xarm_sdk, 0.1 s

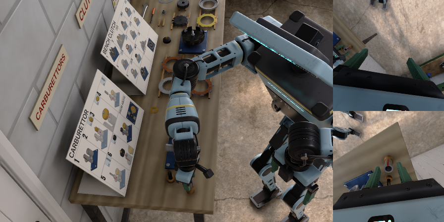R 567 -21 76, 0 0 -100, 81 58 0, 46. L 415 271 334, 0 0 -100, 0 100 0, 110. Base. Camera 877 548 1286, -27 -57 -77, -83 54 -11
right.set_servo_cartesian([566.7, -21.0, 75.8, -179.8, 0.0, 125.6])
right.set_gripper_position(357)
left.set_servo_cartesian([414.6, 271.2, 334.2, -180.0, 0.0, -180.0])
left.set_gripper_position(850)
base.move(0.0, 0.0, 0.0)

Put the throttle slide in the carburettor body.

right.set_gripper_position(48)
